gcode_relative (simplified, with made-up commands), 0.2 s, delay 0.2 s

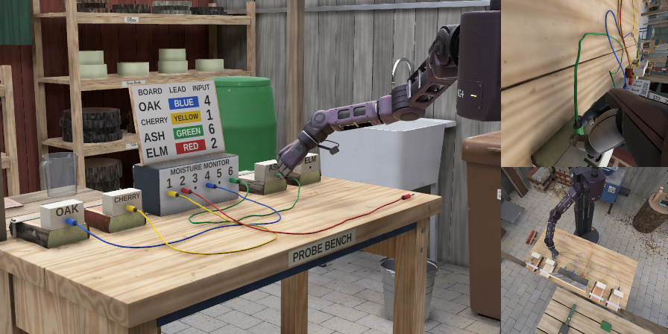R 392 -629 60, 32 -60 -73, 68 68 -26, 7, tips 15 25 104, 14 52 106, 6 38 53, -9 36 47, -18 35 42. Base. Camera 792 1395 478, -14 -97 -19, -99 15 0

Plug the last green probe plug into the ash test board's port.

G91 G1 X-5.2 Y8.2 Z-1.3 A-0.4 B-0.3 C-1.2 S0.7
M100 (thumb) -0.2 1.2 0.1
M100 (index) -0.3 -3.1 0.1
